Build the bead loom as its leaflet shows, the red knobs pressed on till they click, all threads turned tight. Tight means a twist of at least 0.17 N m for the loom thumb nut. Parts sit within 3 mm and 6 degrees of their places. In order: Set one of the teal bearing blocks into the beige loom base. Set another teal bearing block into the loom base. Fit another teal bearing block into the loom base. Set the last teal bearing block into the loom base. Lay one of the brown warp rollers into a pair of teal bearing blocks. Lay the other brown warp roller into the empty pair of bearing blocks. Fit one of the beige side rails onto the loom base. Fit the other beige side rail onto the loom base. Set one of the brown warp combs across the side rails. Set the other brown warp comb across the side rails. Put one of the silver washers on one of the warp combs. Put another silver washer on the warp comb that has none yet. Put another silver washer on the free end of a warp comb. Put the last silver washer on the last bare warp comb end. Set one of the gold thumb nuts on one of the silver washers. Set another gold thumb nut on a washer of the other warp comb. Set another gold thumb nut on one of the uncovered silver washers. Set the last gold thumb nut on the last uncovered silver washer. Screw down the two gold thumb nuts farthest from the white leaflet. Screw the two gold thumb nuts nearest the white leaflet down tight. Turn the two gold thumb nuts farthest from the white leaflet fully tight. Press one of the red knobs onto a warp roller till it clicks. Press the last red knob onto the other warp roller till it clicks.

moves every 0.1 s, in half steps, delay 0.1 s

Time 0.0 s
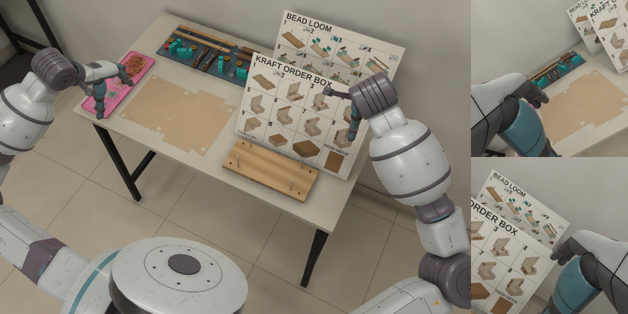C558 R573738430500600500546500589119t521486652i530630654m506630655e610744322 L394751462500600500454500411119t521513652i530370654m506370654e308756377

hold
R502498490
R507498477
R516496453
R523494428
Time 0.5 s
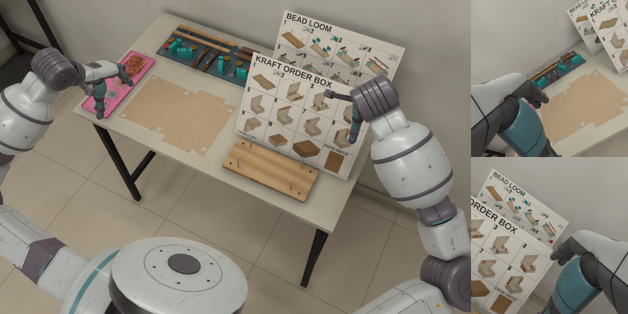C558 R574738428500600500546500589119t521486652i530630654m506630655e610744320 L394751462500600500454500411119t521513652i530370654m506370654e308756377

R529490408e536488414
R531490398e537478398
R533488393
R533492393
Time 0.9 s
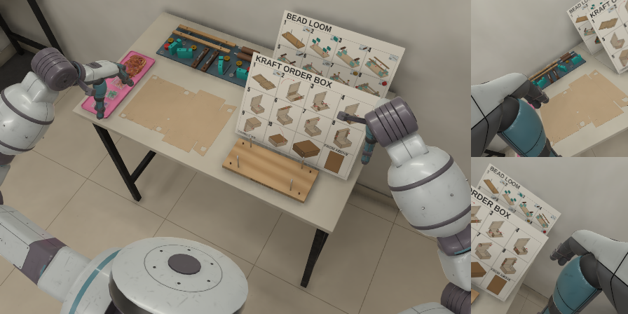C558 R580736409501600501546499589119t521486652i530630654m506630655e617743304 L394751462500600500454500411119t521513652i530370654m506370654e308756377

R535492397
R539494397
R544494397
R546496398
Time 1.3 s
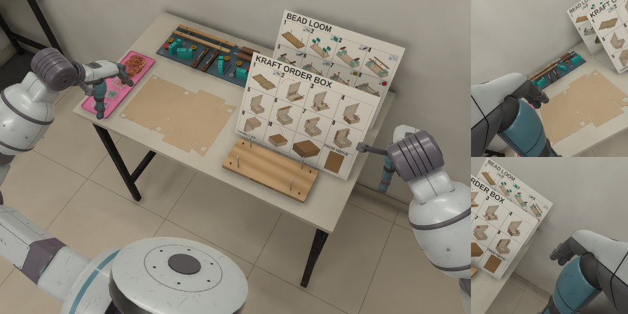C558 R586735390501600501546499589119t521486652i530630654m506630655e622744284 L394751462500600500454500411119t521513652i530370654m506370654e308757377

R547498400
R550498401
R550498401
R549498399
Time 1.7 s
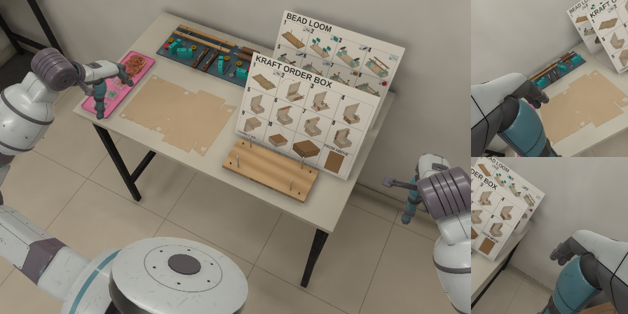C558 R597734367501600501546499589119t521486652i530630654m506630655e624746261 L394751462500600500454500411119t521513652i530370654m506370654e308757377

R549498399
R550498401
R547500404
R543500410
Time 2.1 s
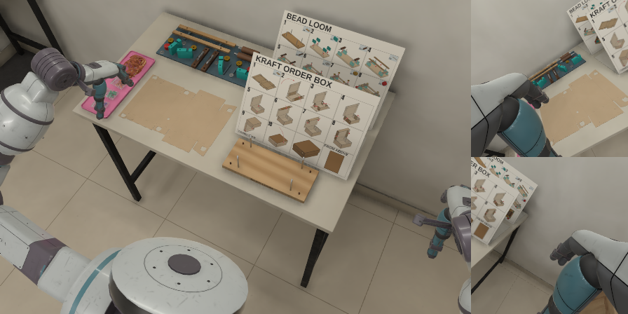C558 R607734346501600500546499589119t521486652i530630654m506630655e620746236 L394751462500600500454500411119t521513652i530370654m506370654e308757377

R537498426
R526498446
R516500471
hold
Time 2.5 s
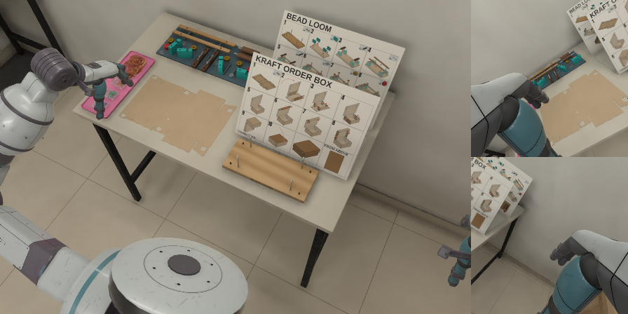C558 R614734333501600500546499589119t521486652i530630654m506630655e614745217 L394751462500600500454500411119t521513652i530370654m506370654e308756377

hold
hold
hold
Li499500500m500502500
Li497500500m500524498
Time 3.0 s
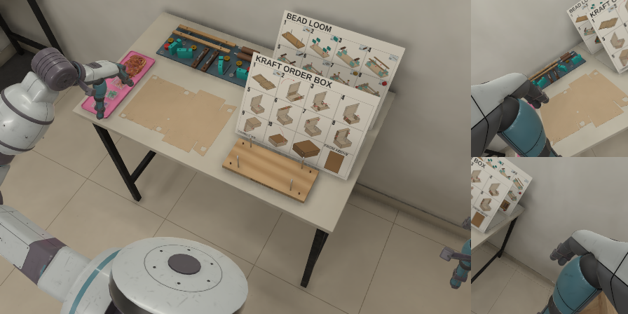C558 R615734332500600500546500589119t521486652i530630654m506630655e613745216 L394751462500600500454500411119t521513652i530370654m506370654e308756377

Li494500500m500554482
R500500500 Li493500499m502565454
Lm503545450
Lm502518466
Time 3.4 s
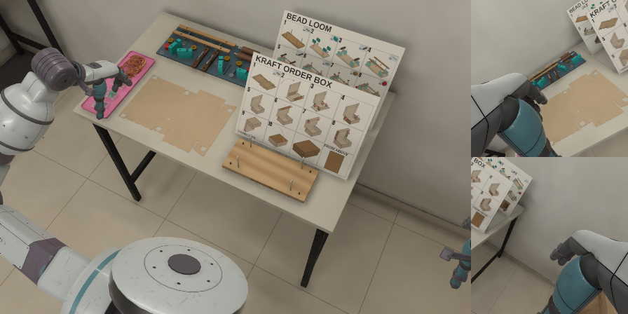C558 R615734332501600500546500589119t521486652i530630654m506630655e613745216 L394751462500600500454500411094t521514652i524372654m506427632e308756377

hold
Lm500502492
Lm500501494
Lm500500496 B501501500
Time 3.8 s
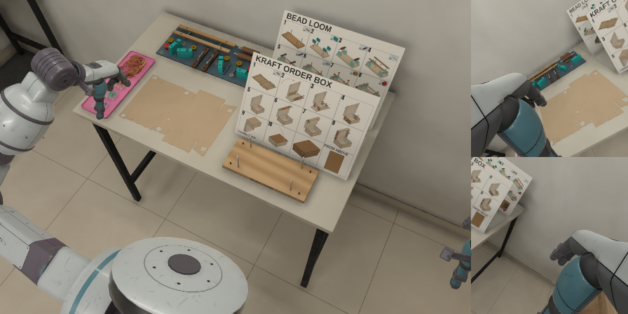C558 R614734332501600500546500589119t521486652i530630654m506630655e613745216 L394751462500600500454500411083t521514652i522374654m508446597e308756377

B503505500
B507511500
B510517500
B513522500
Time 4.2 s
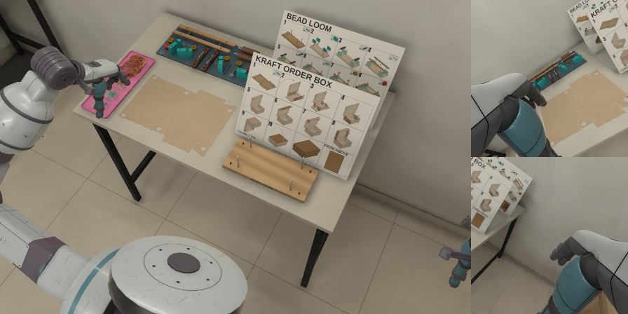C558 R614734333500600500546500589119t521486652i530630654m506630655e612745218 L393750463499600500454500411083t521514652i522374654m508446593e307756379

B516526500
B519530500
B521533500
B523536500
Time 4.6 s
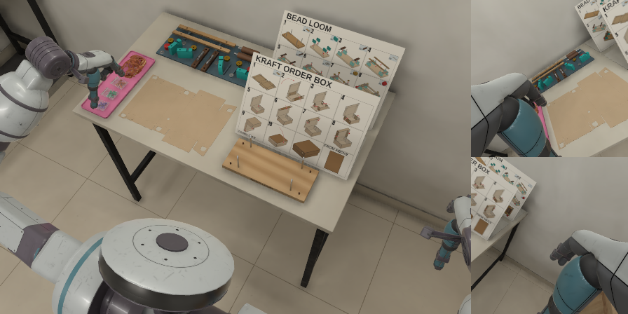C558 R607734344500600500546500589119t521486652i530630654m506630655e606745228 L387750474500600500454500411083t521514652i522374654m508446593e301756389

B524538500
B524539500
B524539500
B524538500
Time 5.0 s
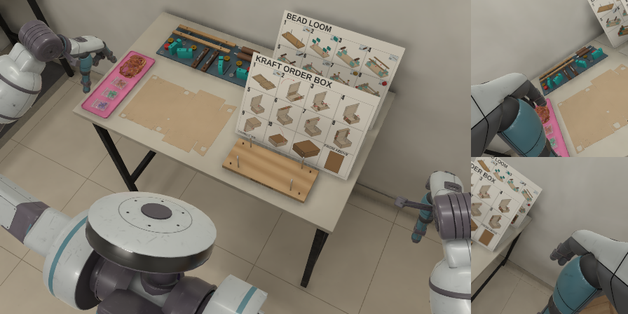C558 R598734360500600500546500589119t521486652i530630654m506630655e597745243 L377751490500600500454500411083t521514652i522374654m508446593e292756404

B523537500
B521535500
B520532500
B518528500
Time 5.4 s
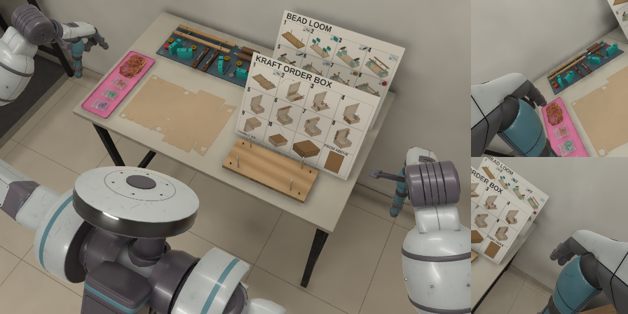C558 R589734376501600500546500589119t521486652i530630654m506630655e588745259 L368751505500600500454500411083t521514652i522374654m508446593e282756420

B515523499
B511519499
R503500497501500502500 B508514500
B505508501
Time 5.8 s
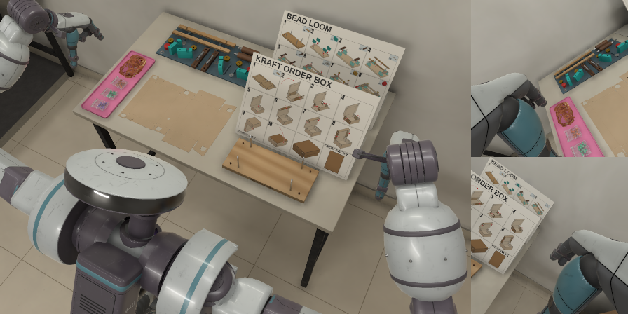C558 R583734386501600500546500589119t521486652i530630654m506630655e581745269 L362751516500600500454499411083t521514652i522374654m508446593e276756430

hold
hold
hold
R499500498
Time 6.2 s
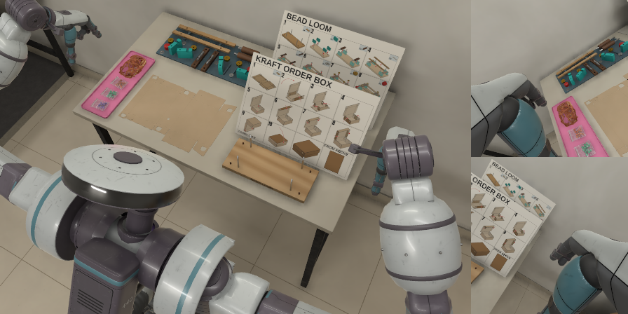C558 R582734388500600500546500589119t521486652i530630654m506630655e580745271 L361751518500600500454500411083t521514652i522374654m508446593e275756432

hold
hold
hold
hold
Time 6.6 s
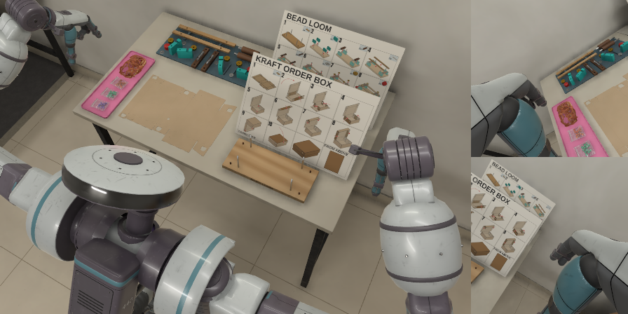C558 R581734388500600500546500589119t521486652i530630654m506630655e580745271 L361751517500600500454500411083t521514652i522374654m508446593e275756432

L512504508500506500500t500498501i500503501
L528512518500512500500t500495501i500506500
L551520534500520500500t500491501i500509500
L568526548500528500500t500489501i500509500
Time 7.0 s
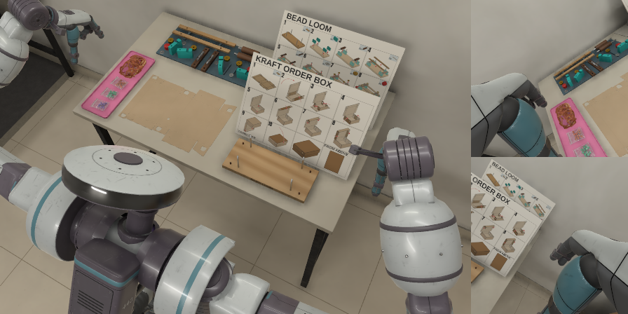C558 R581734387500600500546500589119t521486652i530630654m506630655e580745271 L362751518500600500452499412081t521513652i522377655m508446593e275752432

L579530554502534499500t500489501i500509500
L582532555501534497500i500510500
L580534556501534497500t500496499i500510500
L578532557501532497500t500494499i500504500
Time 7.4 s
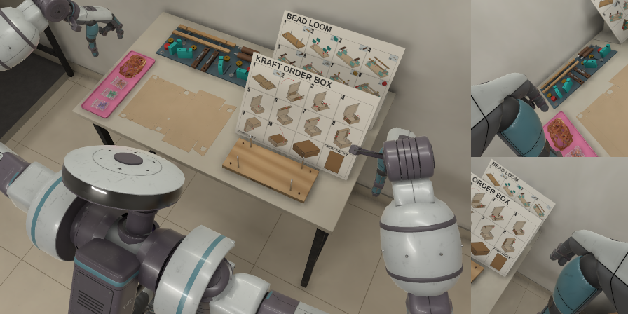C558 R582734387500600500546500589119t521486652i530630654m506630655e580745271 L376757528498600499435498424061t522499654i522390655m508446593e280722433

L577534555503532497500t500491500i500503500
L577538553503534497500t500495500i499500500
L576544551501534497500t500491500i500513499m500500498
L577550553501534497500t500500499i500501500m501500500
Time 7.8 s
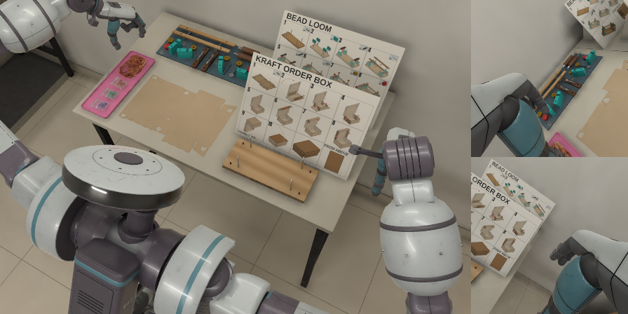C558 R582734388500600500546500589119t521486652i530630654m506630655e580745271 L391764539498600499420498441050t522491654i522397655m508446593e294709445

L577558553501536497500t500498500i500498500m500500501
L577564553501538497500t500499500m500500501
L579566554501538497500
L579566554501538497500
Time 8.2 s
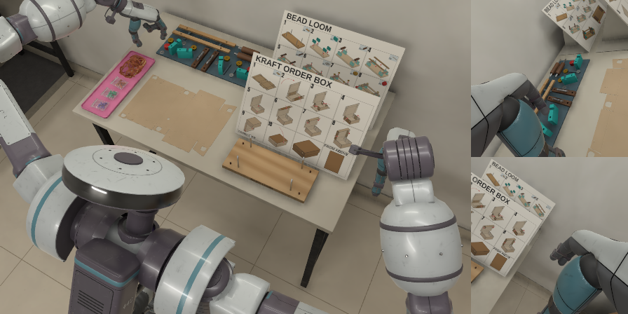C558 R582734388500600500546500589119t521486652i530630654m506630655e580745271 L408776551499600499406499466045t522487653i521399655m508446593e311709460

L578564552501538497500
L575562550502536499500
L568556544502532499500
L551542534502524499500
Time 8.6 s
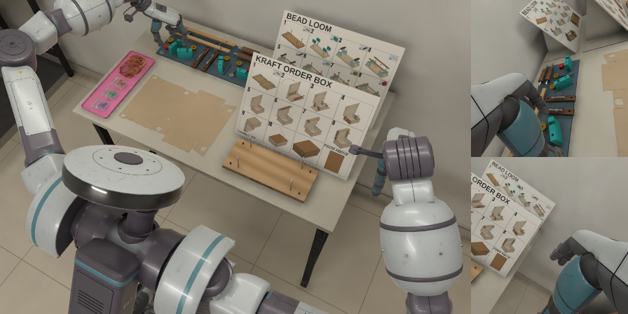C558 R582734388500600500546500589119t521486652i530630654m506630655e580745271 L424789561499600499400499492044t522486653i521398655m509446593e332717475

L532528523502516499500e547542527
L516512510
hold
hold
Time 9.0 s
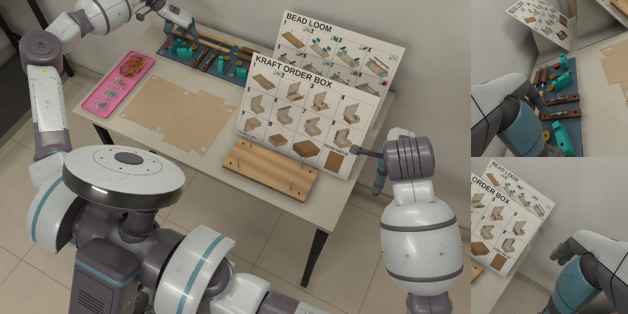C558 R582734388500600500546500589119t521486652i530630654m506630655e580745271 L432796567499600500400499505044t522486653i521398655m509446593e344725482

L497498499500500500500
hold
hold
L497514499
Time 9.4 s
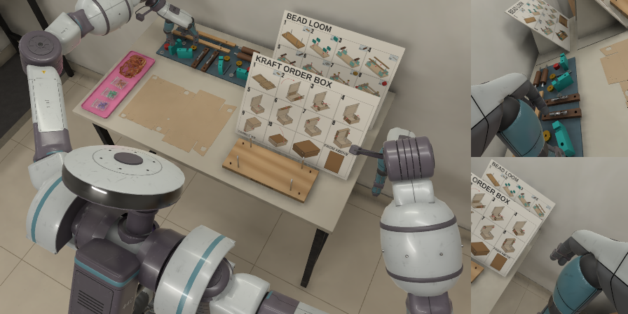C558 R582734388500600500546500589119t521486652i530630654m506630655e580745271 L432795567500600500400500505044t522486653i521398655m509446593e343725482

L496526500e495520504
L496538500e491532504
L497542499t500498500i500502500e494530505
L497536499t500494500i500505500e495520502
